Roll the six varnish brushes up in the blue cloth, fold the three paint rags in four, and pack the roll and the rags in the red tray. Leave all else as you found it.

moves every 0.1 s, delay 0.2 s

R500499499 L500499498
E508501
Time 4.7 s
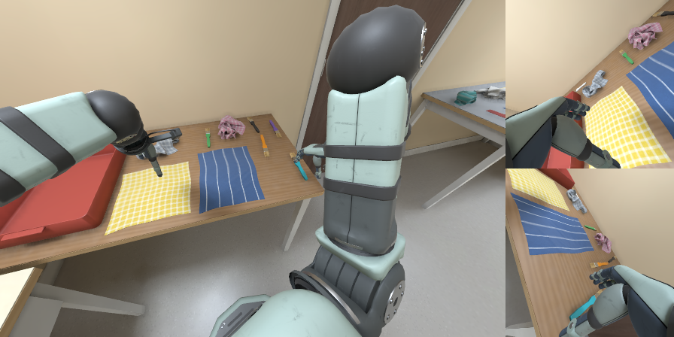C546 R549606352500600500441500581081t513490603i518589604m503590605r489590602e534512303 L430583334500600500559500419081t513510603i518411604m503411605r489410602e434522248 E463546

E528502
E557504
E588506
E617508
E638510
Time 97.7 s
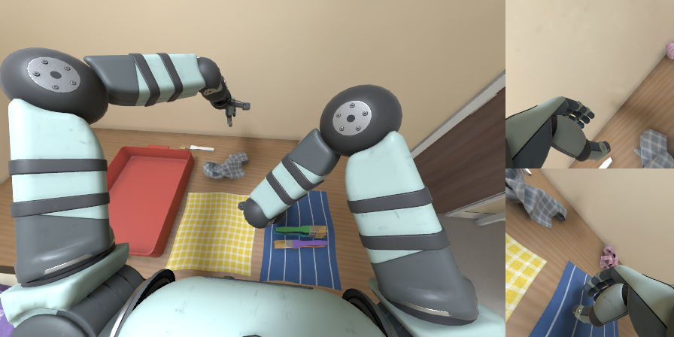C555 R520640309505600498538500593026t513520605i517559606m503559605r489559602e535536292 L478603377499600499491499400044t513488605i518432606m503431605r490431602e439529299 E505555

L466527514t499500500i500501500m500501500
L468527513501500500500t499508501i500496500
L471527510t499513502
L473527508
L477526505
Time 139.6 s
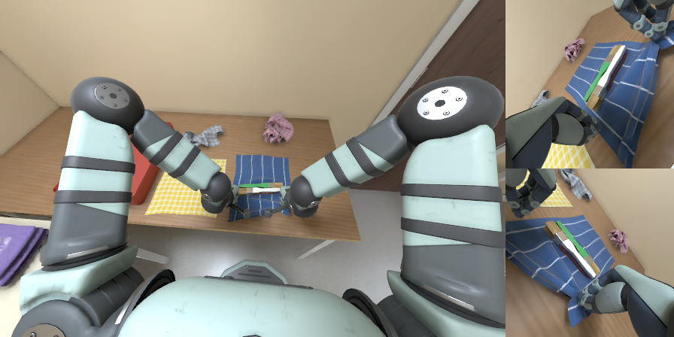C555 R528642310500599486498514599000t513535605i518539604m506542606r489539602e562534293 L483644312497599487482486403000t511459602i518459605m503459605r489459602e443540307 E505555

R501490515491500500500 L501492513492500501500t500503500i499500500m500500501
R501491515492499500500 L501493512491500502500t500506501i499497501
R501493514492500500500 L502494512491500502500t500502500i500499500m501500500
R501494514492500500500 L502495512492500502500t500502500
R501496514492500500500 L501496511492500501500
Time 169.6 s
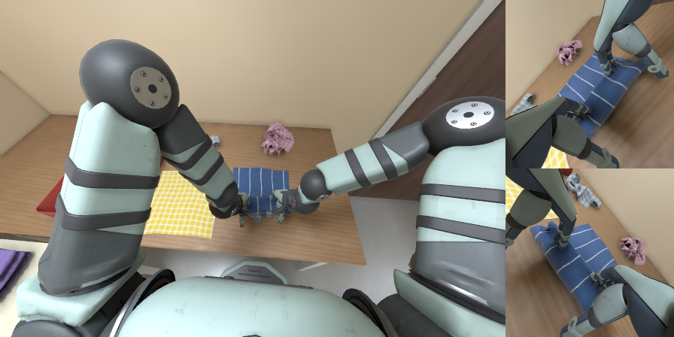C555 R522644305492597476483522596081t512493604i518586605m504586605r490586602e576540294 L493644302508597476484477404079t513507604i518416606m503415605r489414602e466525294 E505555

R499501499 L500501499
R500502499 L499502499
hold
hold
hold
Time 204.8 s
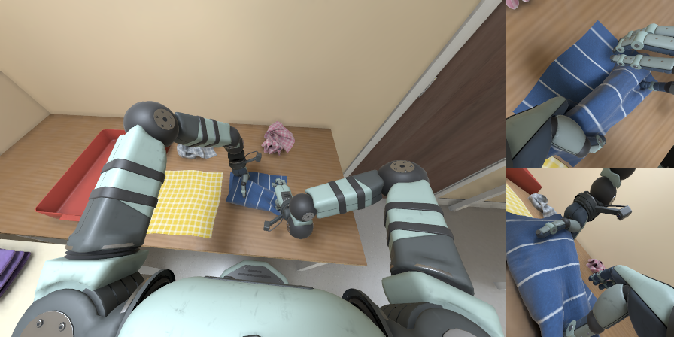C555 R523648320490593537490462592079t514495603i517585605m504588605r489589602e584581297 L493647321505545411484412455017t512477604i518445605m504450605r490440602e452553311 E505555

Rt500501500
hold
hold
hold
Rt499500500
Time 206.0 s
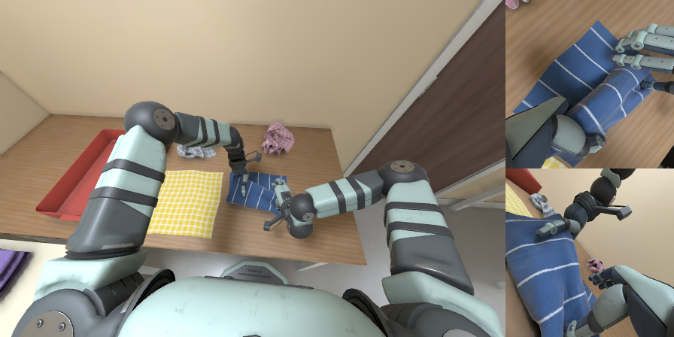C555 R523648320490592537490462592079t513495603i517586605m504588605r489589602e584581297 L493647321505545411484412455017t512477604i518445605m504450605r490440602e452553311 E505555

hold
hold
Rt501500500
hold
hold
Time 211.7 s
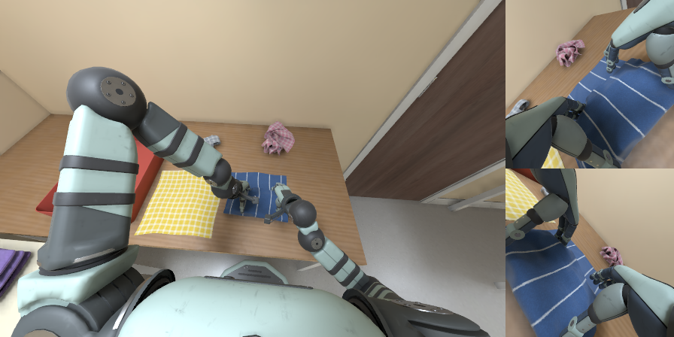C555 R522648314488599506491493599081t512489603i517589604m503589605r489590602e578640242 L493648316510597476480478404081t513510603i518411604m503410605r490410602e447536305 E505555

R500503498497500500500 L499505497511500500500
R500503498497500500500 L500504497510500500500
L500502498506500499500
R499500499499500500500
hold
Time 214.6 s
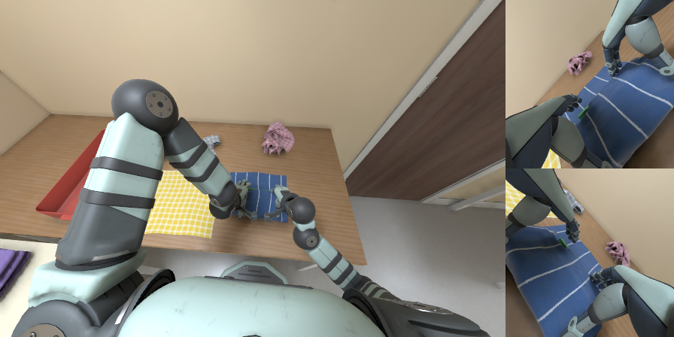C555 R522650313488599499491500600081t512489603i517589604m503589605r489590602e575641243 L493651315512599498480500402081t513531589i518390590m503390591r489389588e457541307 E505555

Rt499484491i500515491m500515491r500512493
Rt498484489i500516488m500516489r501514491
Rt500488490m500511491r501515489
Ri500506494m500508493r500510492
Rr500506495
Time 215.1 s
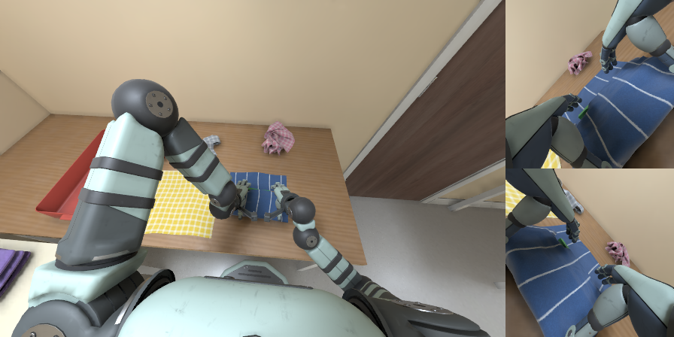C555 R522650313488599499491500600081t511473593i517606594m503605596r489602595e575641243 L493651315512599498480500402081t513531589i518390590m503389591r489389588e457541307 E505555

hold
R500500499
R500501499 L501501501
R499503500 L501502503
R499504500 L501502504
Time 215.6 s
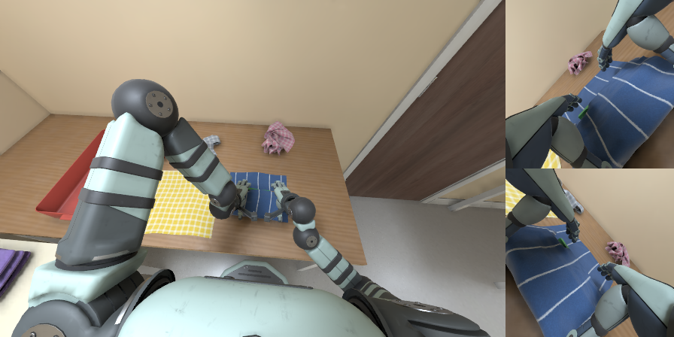C555 R522650313488599499491500600081t513469589i518610590m503611590r490610588e575641243 L493651315512599498480500402081t513531589i518390590m503389591r489389588e457541307 E505555

R499504500 L501503504
R499504500 L501503503
R500504500 L501503502
R500504500500501500500 L500503502
R499505499 L500503501
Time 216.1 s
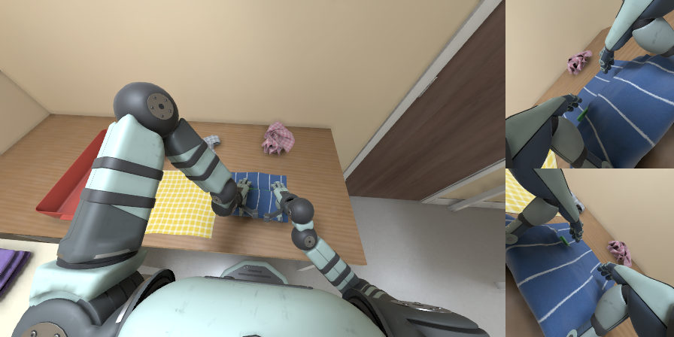C555 R522652314488599499491500600081t513469589i518610590m503611590r490610588e573642241 L493653318512599498480500402081t513531589i518390590m503389591r489389588e457543307 E505555

R499504499 L500503500
R499504499 L500504499
R500504499 L500504498
R500504499 L500503498
R499504499 L500503499
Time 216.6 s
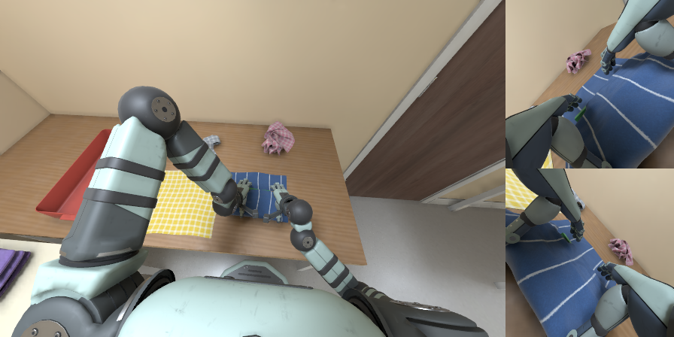C555 R522655314488599499491500600081t513469589i518610590m503611590r490610588e572642240 L494655318512599498480500402081t513531589i518390590m503389591r489389588e456545308 E505555

R499504499 L500504500
R500503499 L499504500
R500503499 L499503499
R499503499 L500503499t500501500
hold
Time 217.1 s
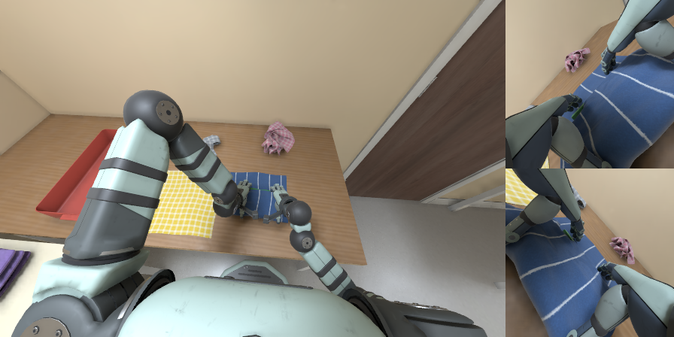C555 R522657314488599499491500600081t513469589i518610590m503611590r490610588e570643237 L493657319512599498480500402081t513531589i518390590m503389591r489389588e457547309 E505555

R500499499 L500499499
hold
hold
Lt499500500
hold
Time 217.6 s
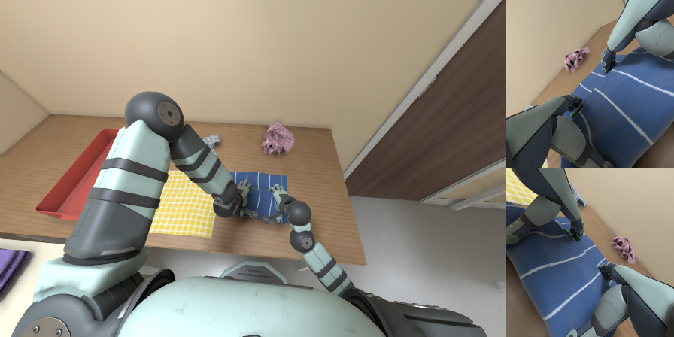C555 R522658314488599499491500600081t513469589i518610590m503611590r490610588e569643236 L494658318512599498480500402081t513532589i518390590m503389591r489389588e457547309 E505555

hold
R499499499t500501501i500499501m500498501r500499501 L500498498t501499501i500502502m500502502r500502501
R499498499t500505504i500495504m500495504r500495504 L500497497t501495504i500506504m500505504r500505504
R499497498t500508507i500492507m500492507r500492507 L500497497t501492507i500509507m500508507r500508507
R499497498500499500500t500511508i500490508m500490508r500490508 L500497497t500489508i500510508m500510508r500510508
R499497498t500509507i500491507m500489508r500489508 L500497497t500491506i500511508m500511508r500511508
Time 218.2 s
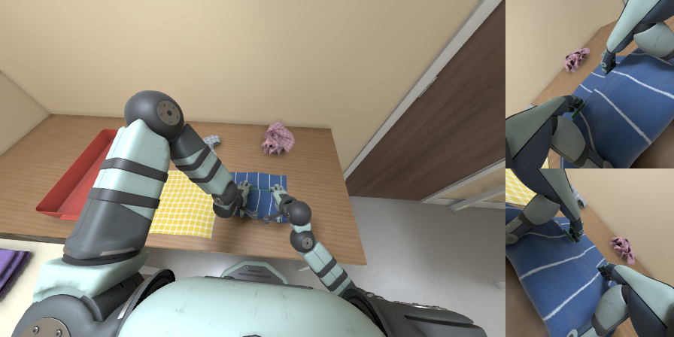C555 R522657314488599499492500600081t513471591i517607592m503608593r490608591e570643236 L494657318512599498480500402081t513529592i517394593m503392593r489392590e457547309 E505555

R499497497t500507504i500502497m500489507r500489507 L499498497i500512507m500512507r500512507
Rt500504503i500505496r500493504 L499498497t500496502i500508504m500507503r500506503
R499498498t500505502m500494503r500494503 L500498497t500495503i500502501m500507503r500506503
R499498498t500506503m500494502 L500498497t500494503
R499498498i500499500m500498500r500501499 L500498497t500494502i500503501m500501500r500504502
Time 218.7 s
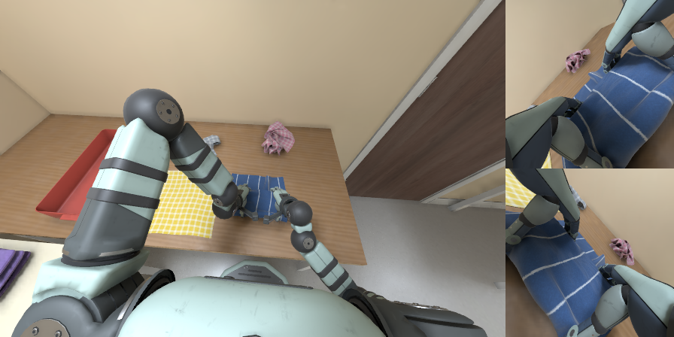C555 R522656313488599499491500600081t513482600i517604595m503595603r490593601e570643237 L493656317512599498480500402081t513518600i517407602m503406603r490406600e458546308 E505555

R499498498t500505501i500493504m500496501r500501499 L499498497t500487503i500514505m500508502r500506501
R500498498t500517503i500486507m500491502r500499500 L499498497t500478503i500520506m500511502r500508500
Rt501525503i500483507m500488502 Lt500479502i500518504m500510502
R499499498t501522502i500486505m500490501r500498501 Lt500484501i500513501m500508500r500505500
Rt500516501i500490504m500493501r500497501 Lt500488503i500513499m500509499r500505500
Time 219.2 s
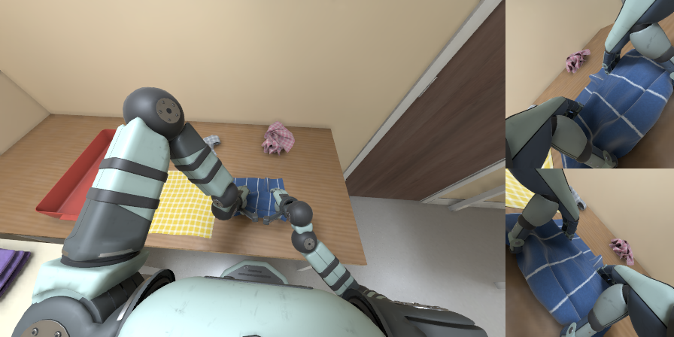C555 R522655313488599499491500600081t513496604i517595599m504587605r490591601e572642238 L493655316512599498480500402070t513500604i518420607m503416606r490416602e458545308 E505555

Rt500512501i500492503m500489500r500497500 Lt500493502i500512499r500508500
Ri500486505m500483499r500494500 Lt500496501i500509499r500510500
Rt500509500i500489504m500485499r500492500 Lt500498500i500507500m500502500
Rt500506500i500493503m500488499r500490500 Lt500499500i500505500r500501500
Rt499505500i500497501m500492499r500489500 Lt500499500r500501500
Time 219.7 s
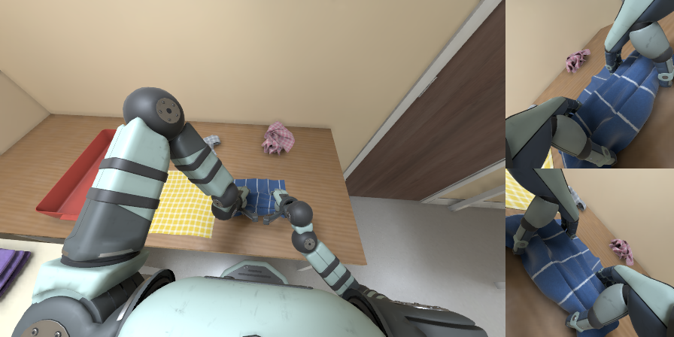C555 R521655313488599499491500600064t513505606i517583605m503580606r490585602e572642238 L493655316512599498480500402065t513501605i517423605m503424605r490426602e458545308 E505555

Rt499503500i500499500 Lt500499500
Rt499502500m500494500 Lt500499500i500503500
Rt499502500i500501500
Rt499501500m500495500r500499500 Lt500499500
hold
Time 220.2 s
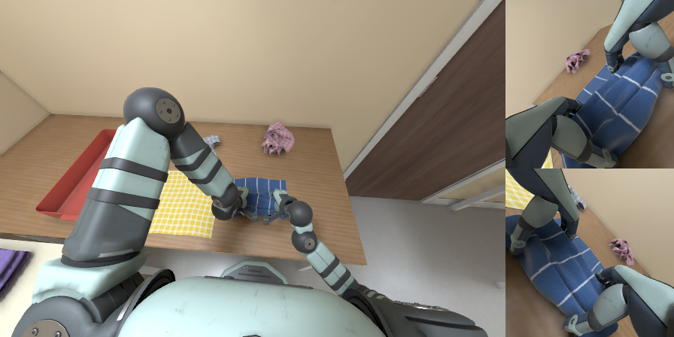C555 R521655313488599499491500600066t514500605i517581606m503576606r490574602e572642238 L493655316512599498480500402066t513503605i517424605m503424605r490427602e458545308 E505555

Rt499501500
Rt499503500 Lt499497500i500503500m500501500
Rt499514501i500494501m500493499r500498500 Lt500487502i500509500m500504500r500502500
Rt500527499i500486502m500489499r500496500 L500499498t500473500i500516499m500508499r500504500
R499500498t501538495i500480501m501486498r500495500 L500499497t502461496i500523497m500511498r500505500
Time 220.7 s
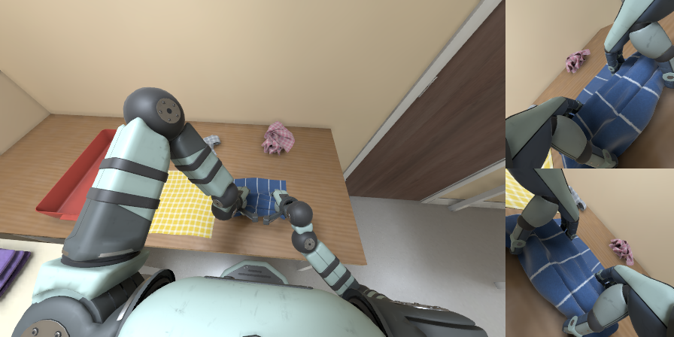C555 R521655313488599499491500600067t514500605i517583606m503576606r490573602e572642238 L493655316512599498480500402065t513503604i517425605m503425605r490427602e458545308 E505555

R499499497 L500499497
Rr500499500 L500500496m500512498
R500499499i500484500m500487498r500501500 L500499496
R499499498t500537494 L500499496
Rr500497500 L500500496t502464495
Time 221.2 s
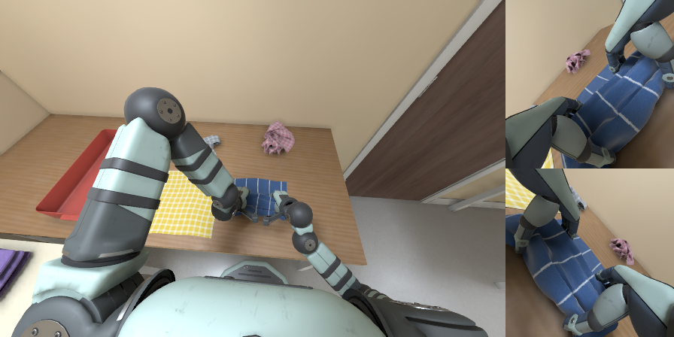C555 R521655312488599498491500600062t515501605i517578607m503574605r490571602e574642238 L493655315512599498480500402061t513499605i518425605m503426605r489427602e459545308 E505555

R499499499t500537494i500483500r500495500 L500500495
R499499499m501486498 Li499524497
Lt502464495
Rt501538494i500483500r500495500
L500499498
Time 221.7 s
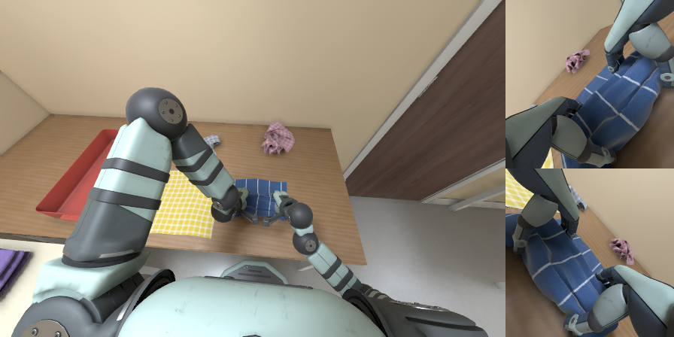C555 R521655311488599499491500600061t514502605i517577606m503574605r490571602e574642238 L493655314512599498480500402061t513499605i517425605m503426605r489427602e459545308 E505555

hold
R500499499501500500500r500497500
hold
hold
R499499499r500496500
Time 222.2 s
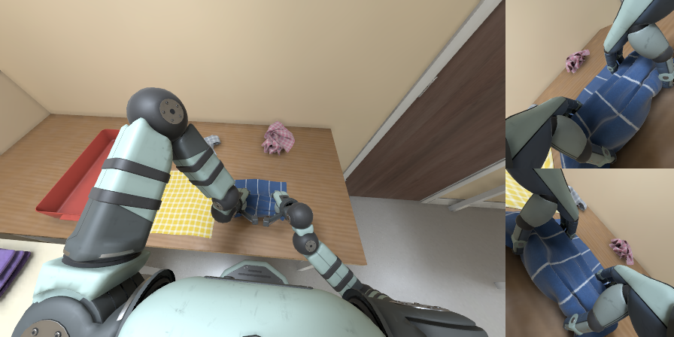C555 R521655311488599499491500600061t515502605i517577606m503574605r489571602e575642238 L493655314512599498480500402061t514499605i517425605m503426605r489427602e460545308 E505555

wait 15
Rt500534495i500486500m500489498r500498500 Lt500467496i500521498m501509499r500503500
Rt499513500i500500499m500503499r500509499 Lt499488500i500504500m501496499r500491499
Rt498489498i500517495m500517497r500521497 Lt499511497i501483496m500482497r500482498
Rt499477493i500522492m500522495r501523495 Lt499521493i501476493m500476495r501479496
Rt497473491i500521491m500521494r501517496 Lt497526491i501476492m500479495r501483496
Rt496484493i500510495r500512495 Lt497516494i500488495r500488495
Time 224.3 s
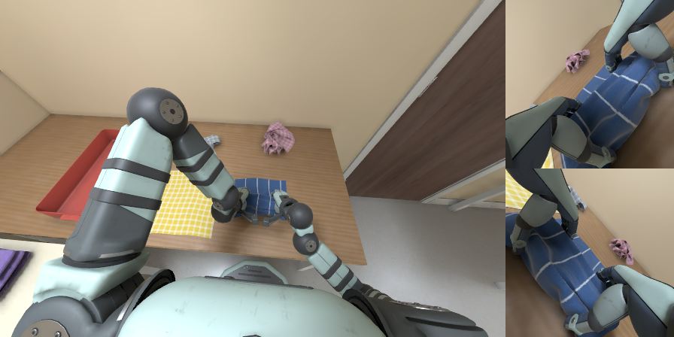C555 R521655311488599499491500600074t514499605i517587604m503584604r489585601e575641238 L493655314512599498480500402073t514502604i517416603m503415604r489415601e460545308 E505555

Rt500495497i500502499 Lt500506497i500497498m500496498
Lt501500499i500501500
hold
hold
hold
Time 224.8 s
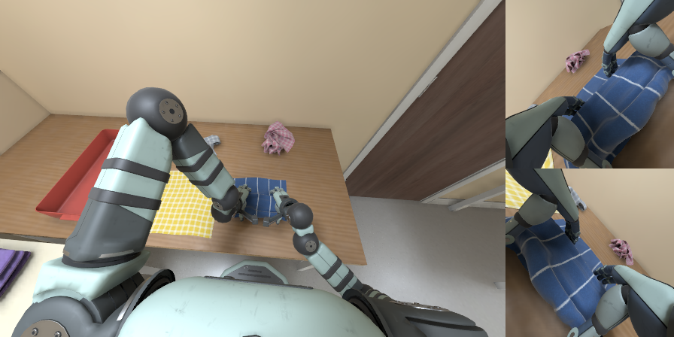C555 R521655311488599499491500600081t513479597i517600598m503601599r489601595e575641238 L493655314512599498480500402081t512522597i518399597m503400599r489399596e460545308 E505555

hold
R499498499e495502497 L500497499
R499494499e496501500 L500493499
R500490499e499500505 L500490499
R500489500e500499508 L500488499
R499488500e499499510 L500487500
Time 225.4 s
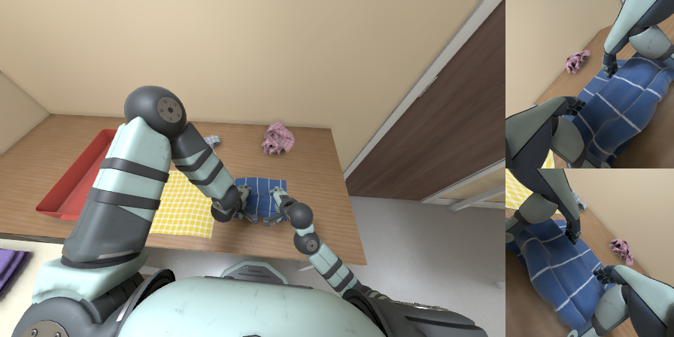C555 R521654311488599499491500600081t513479597i517600598m503601599r489601595e574642238 L493654314512599498480500402081t513522597i518400597m503400599r489399596e459544307 E505555

R499485500e499498511 L499486500
R500484500e498498511 L499485500
R500483500e497498511 L499485501498500500500
R502482500e498498513 L498486502497500500500
R506481500e502496515 L496486502495500500500
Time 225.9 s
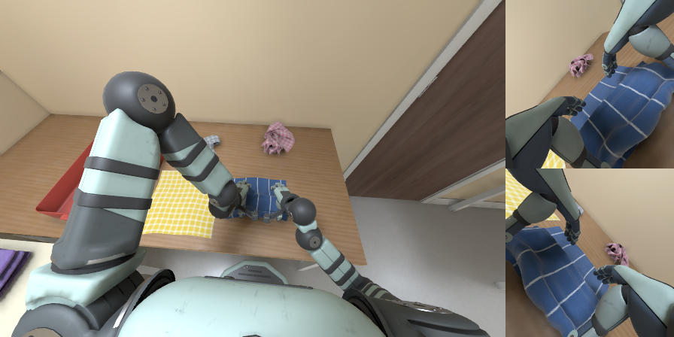C555 R521647312488599499491500600081t513479597i517600598m503601599r489601595e575641243 L493647314512599498480500402081t513522597i518400597m503400599r489399596e457537304 E505555

R509481500e505494515 L493487502494501501500
R511481499e507493515 L491488503495501501500
R513481499e507494514 L491489504495500500500
R512481499e490503503 L491490503495499500500
R509486499e472511490 L492492503497500500500
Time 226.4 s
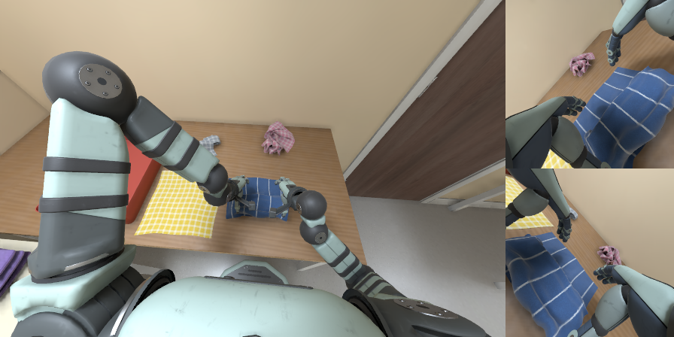C555 R525637312488599499491500600081t513479597i517600598m503601599r489601595e577638250 L490640316511599489479491403081t513522597i518400597m503400599r489399596e446530301 E505555

R505494498e478509490 L496495501
L499498499500500500500
hold
hold
hold
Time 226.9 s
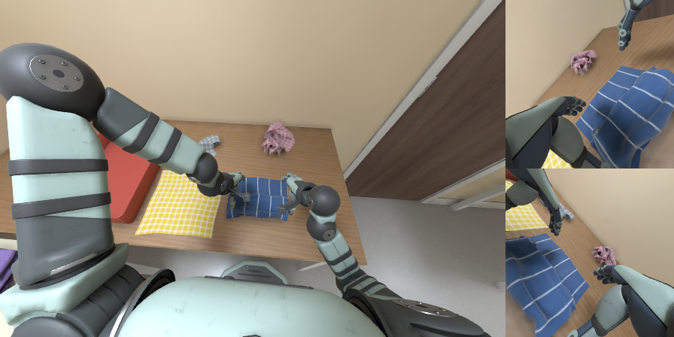C555 R530631312488599499491500600081t513479597i517600598m503601599r489601595e571641249 L488636317511598484479486403081t513522597i518400597m503400599r489399596e440527299 E505555

hold
Lt500499501i500502501
Lt501496503i500505504m500503502r500501501
Lt501493505i500508506m500507504r500505503
Lt501491505i500509505m500509505r500508505
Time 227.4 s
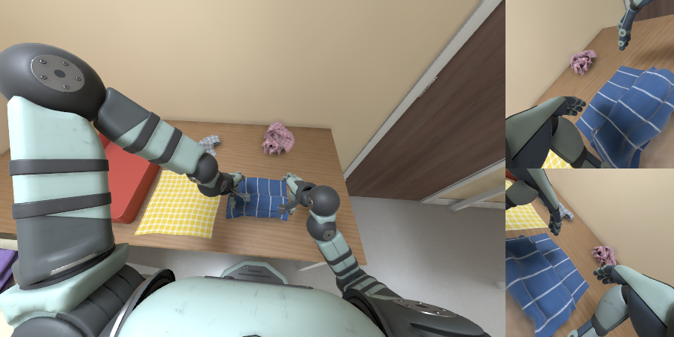C555 R530631312488599499491500600081t513479597i517600598m503601599r489601595e571641249 L488636317511598484479486403081t512522597i518400598m503400599r489399596e439527299 E505555

Lt501492504i500507504m500508505r500508505
Lt499495502m500505503r500506504
hold
Lr500502501
hold
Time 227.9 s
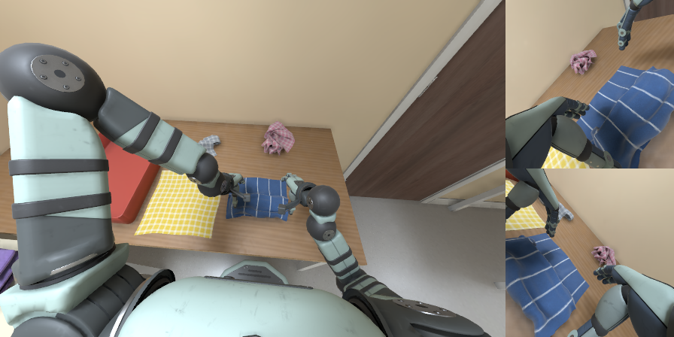C555 R530631312488599499491500600081t513479597i517600598m503601599r489601595e571641249 L488636317511598484479486403081t514512603i518410604m503410605r490408601e439527299 E505555

Ri500499501m500500501
Rt500503502i500496503m500497502r500498501
Rt502507504i500492505m500493504r500495504
Rt500510505i500490505m500490505r500493505
Rt500508504m500492504r500492505
Rm500495503r500493504
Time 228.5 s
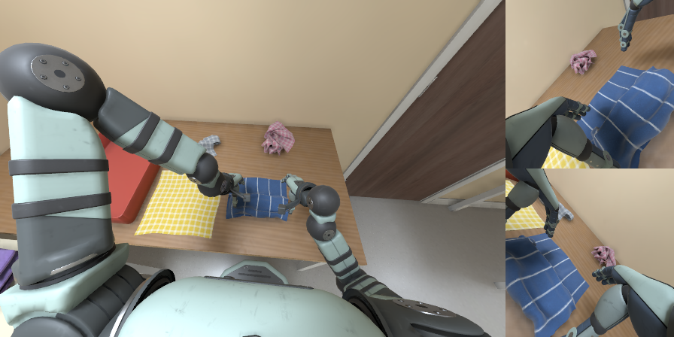C555 R530631312488599499491500600081t514483600i517595602m503596601r489598598e571641249 L488636317511598484479486403081t513511603i518412605m503410605r490410602e439527299 E505555

Rt499502501
Rr500498501
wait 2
R499499500
R498497501501500500500
R496494503503500500500
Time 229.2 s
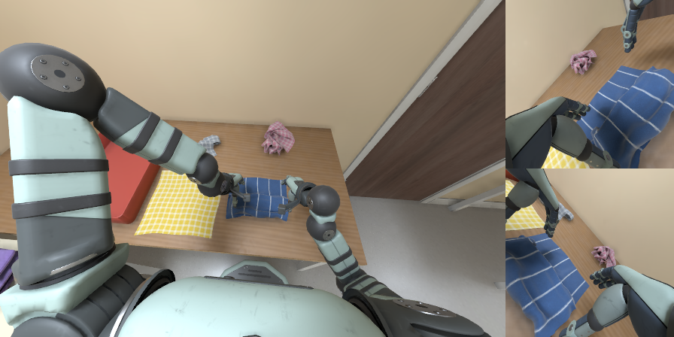C555 R530631312488599499491500600081t512489603i517589604m503590605r490590602e571641249 L488636317511598484479486403081t513511603i518412605m503410605r490410602e439527299 E505555

R493491505505499499500
R490487507506499499500
R486484508508499499500
R483481509510499498500
R480478510512498499500
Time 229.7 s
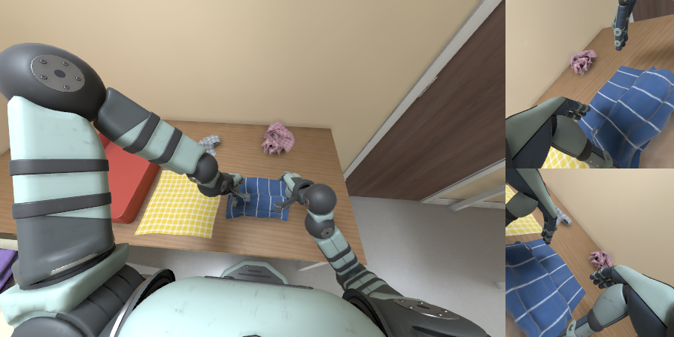C555 R527627315489599506490493599081t512489603i517589604m503590605r490590602e571639253 L488636317511598484479486403081t513511603i518412605m503410605r490410602e439527299 E505555

R477475510513497499500
R475474508515496499500
R472473505516494500500
R469473502516493500500e501482526
R467476499516492500500
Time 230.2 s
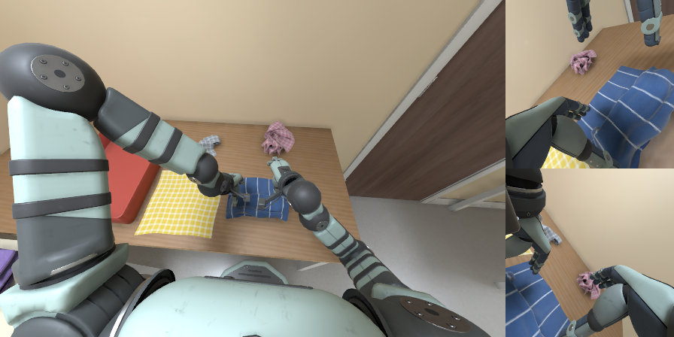C555 R515615321491596528485471594081t512489603i517589604m503590605r490590602e575632267 L488636317511598484479486403081t513511603i518412605m503410605r490410602e439527299 E505555

R467480497516491499500
R468484494515489499500
R471490492513488498500
R474497490511488497500
R480503492509487495500
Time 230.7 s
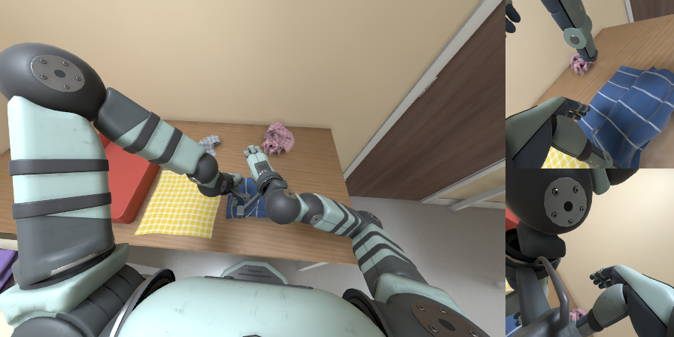C555 R498603322486583554470445578081t512489603i517589604m503590605r490590602e577617283 L488636317511598484479486403081t513511603i518412605m503410605r490410602e439527299 E505555

R487509497506485493500
R496515502503485490500e519457510
R506518506501486488500e522451506
R515520509498489487500e523451502
R519522509494492488500e518454498
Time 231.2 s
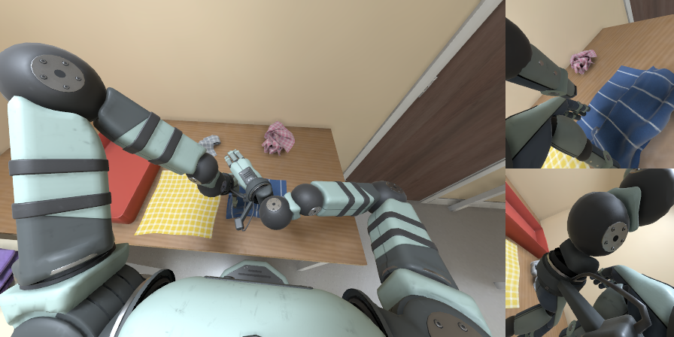C555 R489606321481576562445440558081t512489603i517589604m503590605r490590602e584594293 L488636317511598484479486403081t513511603i518412605m503410605r490410602e440527299 E505555

R516522504489494491500e509452500
R511523498484496493500e497451502
R513523497481499493500e492453502
R520521500481504492500e491453498
R529518503482509492500e489456496
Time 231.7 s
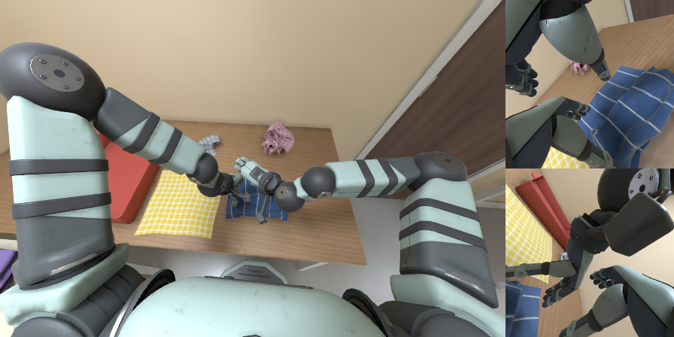C555 R497618323488588546427461555081t512489603i517589604m503590605r490590602e590567294 L487636317511598484479486403081t513511603i518412605m503410605r490410602e439527298 E505555

R537513506483514491500e490459493
R542506508485517491500e490460490
R544500508487520492500e491462487
R541498504488522496500e493468487
R530500494489522502500e497478489
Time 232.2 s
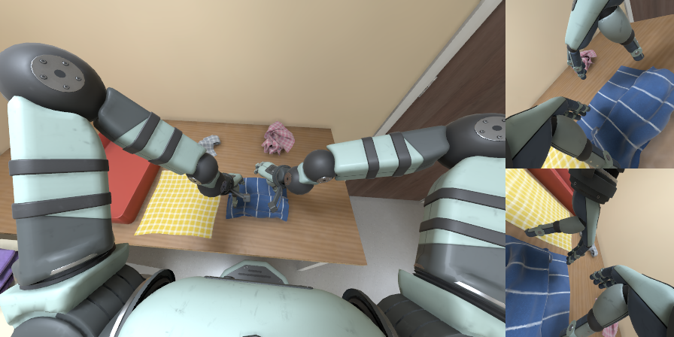C555 R515628325508599515437493577081t512489603i517589604m503590605r490590602e585543291 L488636317511598484479486403081t513511603i518412605m503410605r490410602e439527298 E505555

R517504485491520507500e501488492
R508506481492518509500e503496495
R503506482493515509500e504499497
R502505483493513509500e503499497
R501504485494512507500e503499498
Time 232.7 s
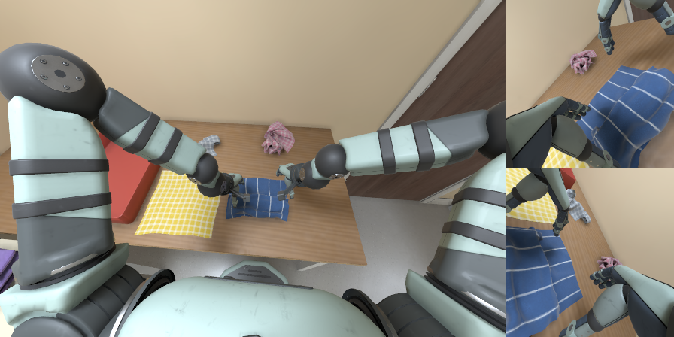C555 R529629321504600492470509595081t512489603i517589604m503590605r490590602e584533285 L488636317511598484479486403081t513511603i518412605m503410605r490410602e439527298 E505555

R501503488495510506500e502500499
R501502490496507504500
R501501493498504503500
R500501496499502502500
hold
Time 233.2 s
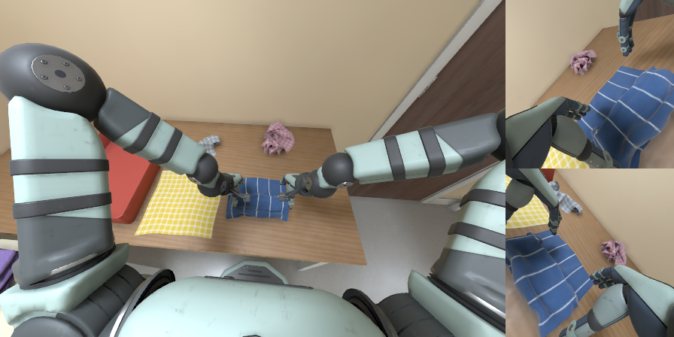C555 R530631313488598482489516598081t512489603i517589604m503590605r490590602e586532284 L488636317511598484479486403081t513511603i518412605m503410605r490410602e439527299 E505555

hold
R499499499
hold
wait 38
R494503494 L503501493499500500500
R488506489499501500500 L506502486498500500500
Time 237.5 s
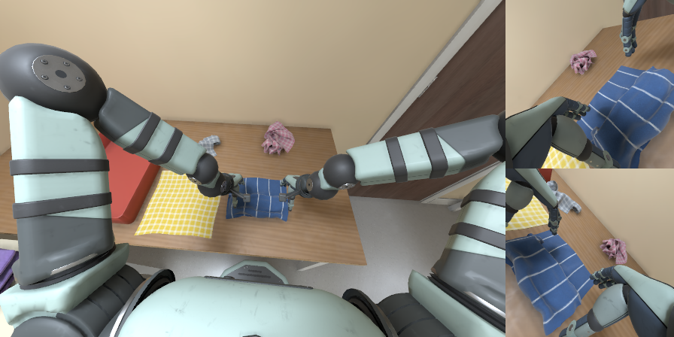C555 R530632312486597482490517598081t512489603i517589604m503590605r490590602e586532284 L488636317511598484479486403081t513511603i518412605m503410605r490410602e439527299 E505555

R486507487 L507503483498500500500
R486508488499500500500 L507503483498500500500
R487509489499500500500 L507504485498500501500
R489510490499500500500 L506505488497500501500
R493510494499500500500 L504505491497499500500
